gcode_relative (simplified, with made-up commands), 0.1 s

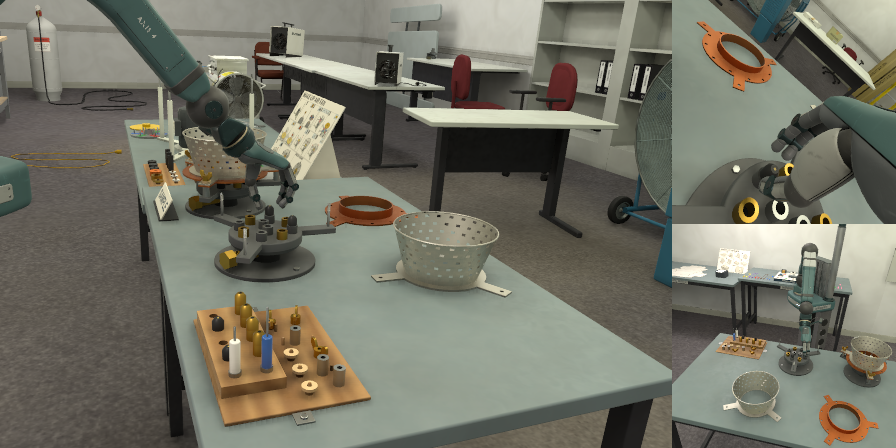R 372 547 103, -2 11 -99, 60 79 7, 30, tips 15 24 124, 24 69 126, 7 70 125. Base. Camera 1054 -402 459, -46 83 -32, 86 50 5

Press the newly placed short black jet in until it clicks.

G91 G1 X4.9 Y5.8 Z3.5 A-1.0 B-1.2 C2.0 S36.5
